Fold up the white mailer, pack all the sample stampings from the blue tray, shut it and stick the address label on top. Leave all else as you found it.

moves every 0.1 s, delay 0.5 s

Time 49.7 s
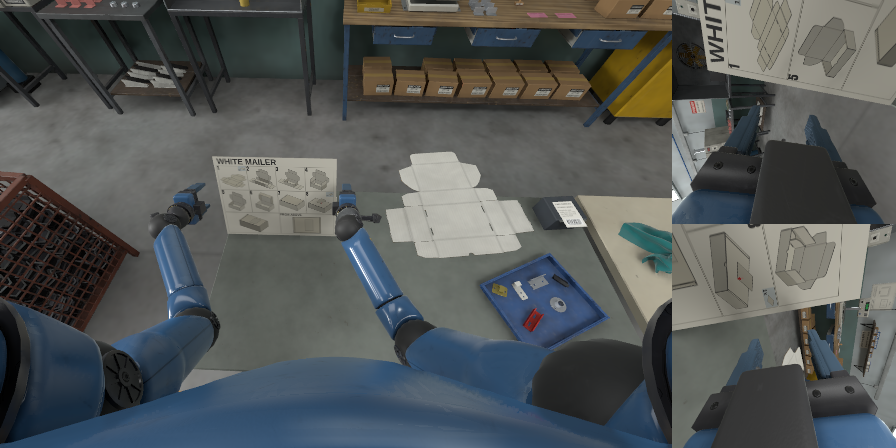C558 R508684394500550587500413550066e542649272 L385684395501550587499587450066e427646277 E500558

hold
R517503496497506504492 L517503496497493496492
R535506491493513508481 L536506491493486492481
R547508488490518511500 L548507488491483490500
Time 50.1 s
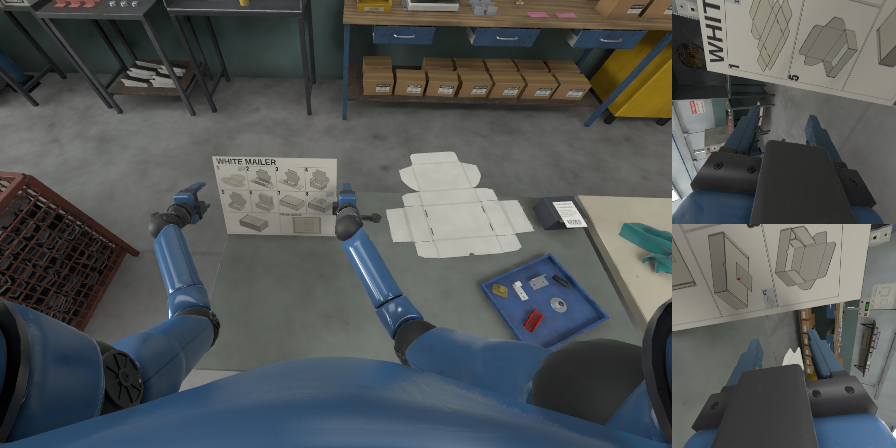C558 R508684394500550587500413550066e542649271 L386684395501550587499587450066e427646276 E500558

R552508487489520512469 L551507487490482489473
R553509486489520513500 L552508487490482488500
R553510486488521513468 L550509488490481488490
R553510486488521513500 L549510487489481488500
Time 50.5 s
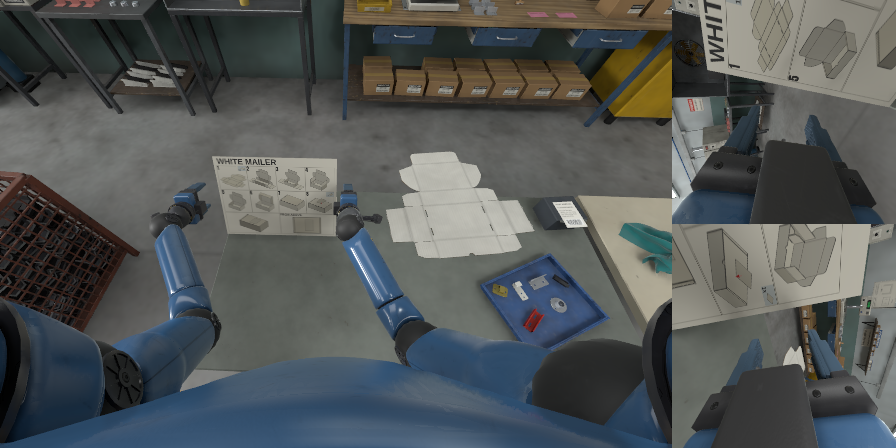C558 R511684393502552586504414552066e543649270 L388685394499552586504586448066e429647274 E500558

R553510486488522513485 L551509487489481488490
R553510485488522513500 L552508487490481488500
R553509485488521513489 L553508486490481487492
R553509484488521512500 L553508486489481487500
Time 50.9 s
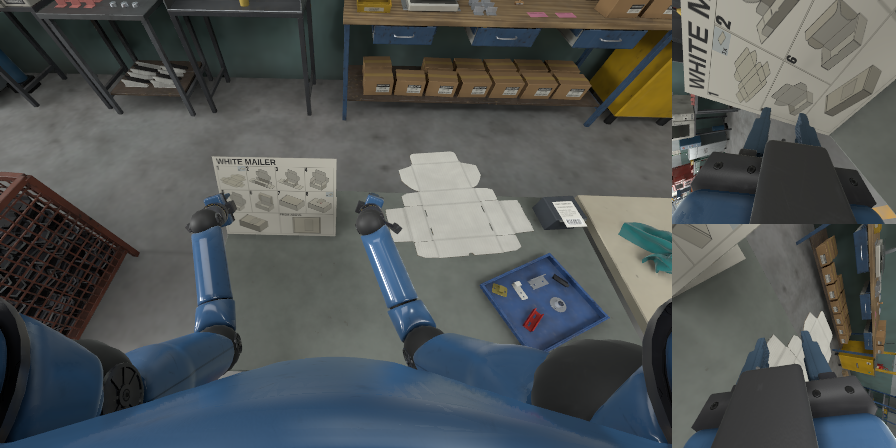C558 R532688388514566574535427559041e546650268 L410688389487565575531575441037e439650268 E500558

R552509485488521512500 L553509486489481488493
R551509485488521513500 L554509487489482488500
R551508485488521513500 L554509486489482487500
R550508485488521513500 L554508486489481487500
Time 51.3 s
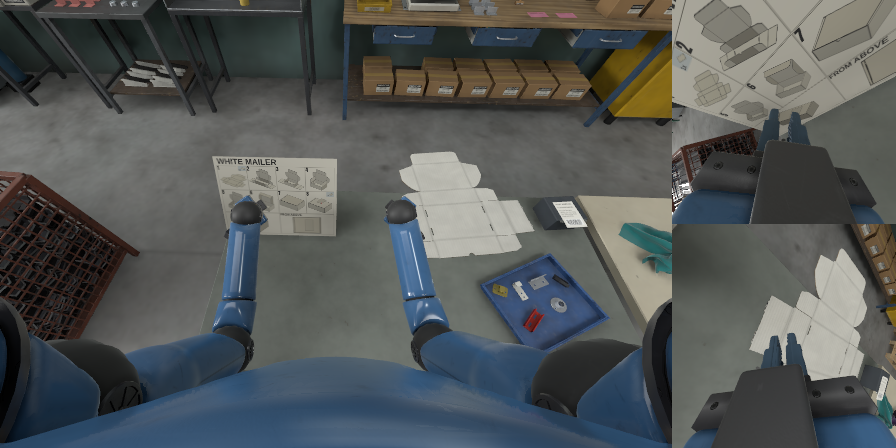C558 R556693382520581555567448554011e552650270 L433692383480578559560557444017e446651268 E500558

R547507486488520512500 L555508486489481487500
R538505488491516510500 L556507486489482487500
R528503491493512507500 L555506486489482488500
R520502493495509505500 L550506487490483488500
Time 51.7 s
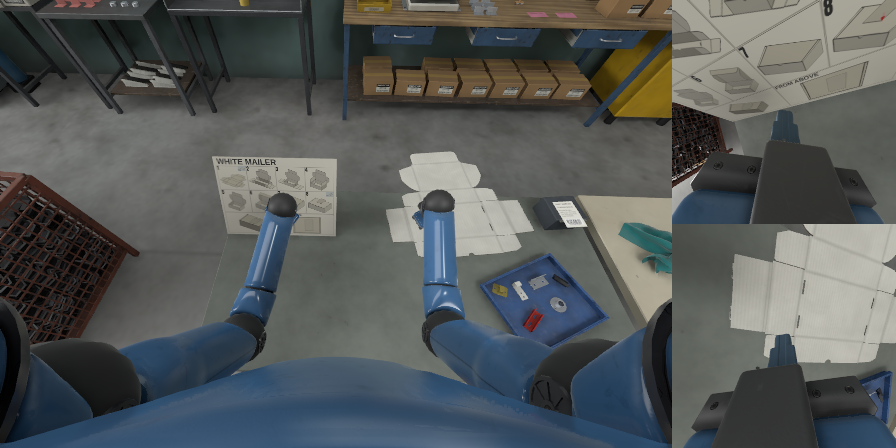C558 R579697375516593533589472536000e558648277 L456695377481590540583537458000e451648275 E500558

R515501496496507504500 L543505489491485490500
R508501497 L525503494494491494500
R502500499 L508500499
hold
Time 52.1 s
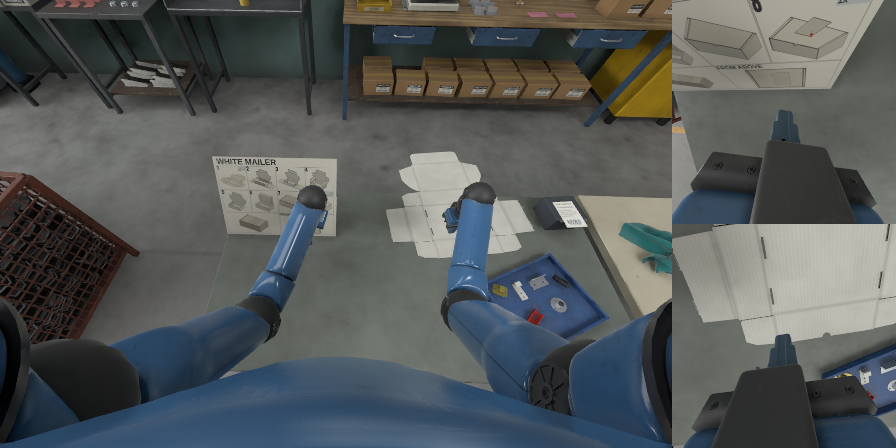C558 R599700369505599513599494511000e568643286 L480699370489597521597515480000e459644283 E500558

L499499500
hold
hold
hold
